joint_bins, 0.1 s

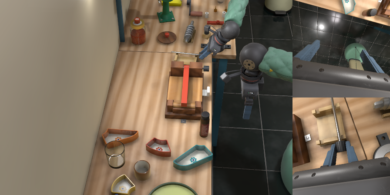R joints 105 37 -116 116 -125 69 -84, 792 -110 43, 58 -7 -81, -11 -99 1, 25. L joints -13 123 22 105 122 -87 25, 651 511 356, 0 0 -100, 0 -100 0, 110. Torso joints 536. Base. Camera 841 1535 1420, 10 -69 -72, -99 -11 -4

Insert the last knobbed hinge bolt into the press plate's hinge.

132 128 131 128 134 131 125 36 128 128 128 128 128 128 128 255 128 128 128 128
